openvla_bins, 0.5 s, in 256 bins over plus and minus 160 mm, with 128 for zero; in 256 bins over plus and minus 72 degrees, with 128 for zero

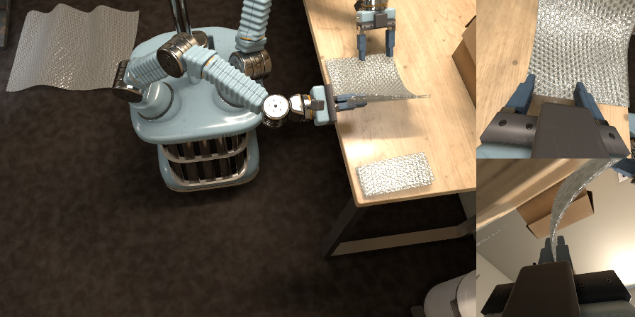R 314 -149 1127, 99 -13 3, -13 -98 11, 8. L 395 -300 1260, 12 92 37, -99 14 -2, 70. Camera 1930, -4 -40 -91

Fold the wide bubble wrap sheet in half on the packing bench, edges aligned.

126 105 138 76 135 126 0 128 127 128 125 128 127 190
